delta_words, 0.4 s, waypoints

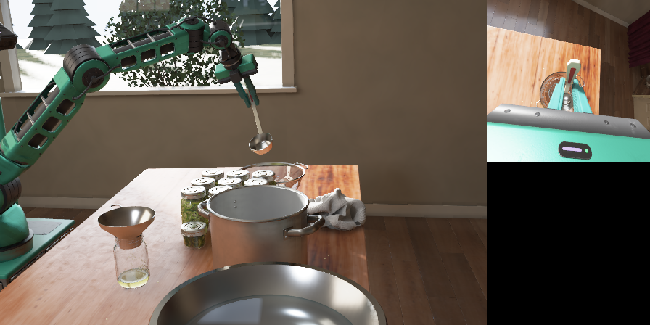R 16 300 1767, 33 83 45, 94 -27 -20, 19. Camera 622, -1 28 96, 100 4 0

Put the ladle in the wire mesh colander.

R right 20 down 68 away 38 tipnear 4 tipleft 1 close 19
